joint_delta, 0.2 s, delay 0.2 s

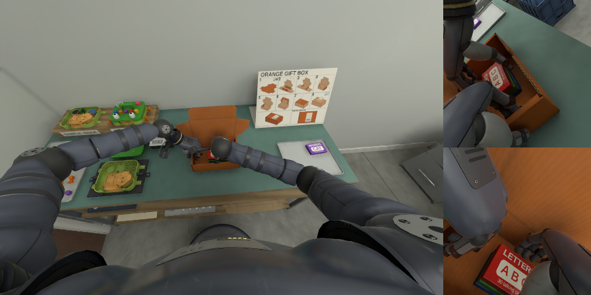R joints 37 19 -66 100 7 -83 66, 507 -23 51, 0 -1 -100, 100 -1 0, 71, tips 15 4 125, 21 90 126, 4 89 126, -13 90 122, -28 88 109. L joints 65 35 -92 83 99 -49 -58, 500 89 41, 2 6 -100, 8 99 7, 4, tips 16 -33 124, 24 -53 125, 6 -52 124, -10 -44 56, -22 -41 50. Torso joints 769. Base. Head -6 56. Camera 121 -7 669, 56 -6 -83, -10 -99 0

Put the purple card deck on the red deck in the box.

R502500502504502495498504t500497500i500502500m500502500r500502500l500506499 L501500500500500499501496t501483494i498507497m499507496r500500500l500500500 B500500500
